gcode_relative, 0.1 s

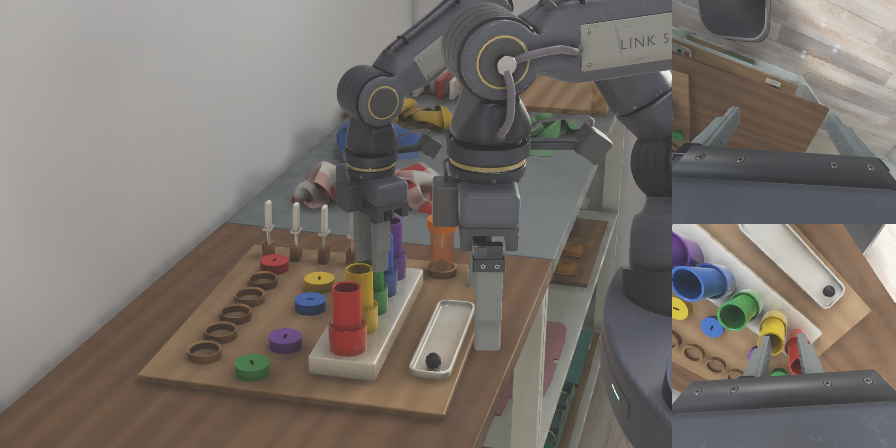R 482 -109 153, 0 0 -100, -55 84 0, 33. L 361 381 325, 0 0 -100, 0 100 0, 110. Base. Camera 415 1267 758, 8 -92 -37, -100 -7 -2

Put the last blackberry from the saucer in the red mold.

T1 G91 G1 X-18.0 Y11.9 Z-10.5
